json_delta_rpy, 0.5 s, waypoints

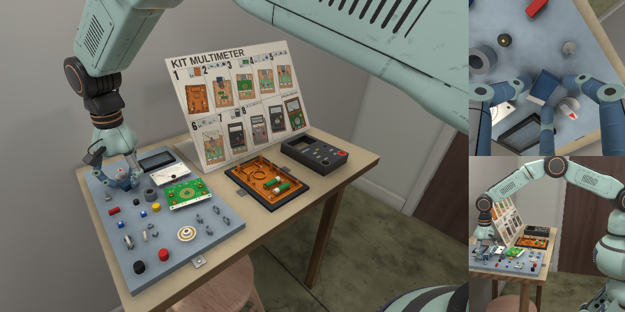R 579 256 21, 0 0 -100, 89 45 0, 43, tips 0 -29 146, 26 15 147, -25 15 147. Camera 33 255 399, 73 -40 -55, -49 -87 -1

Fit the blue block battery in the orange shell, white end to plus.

{"arm": {"position": {"x": 0.0, "y": 0.0, "z": 0.1}, "grip": 0.22, "thumb": {"thumb_x": 0.0, "thumb_y": 3.2, "thumb_z": 1.2}, "index": {"index_x": -3.9, "index_y": -2.1, "index_z": 0.2}, "middle": {"middle_x": 3.9, "middle_y": -3.1, "middle_z": 0.2}}}
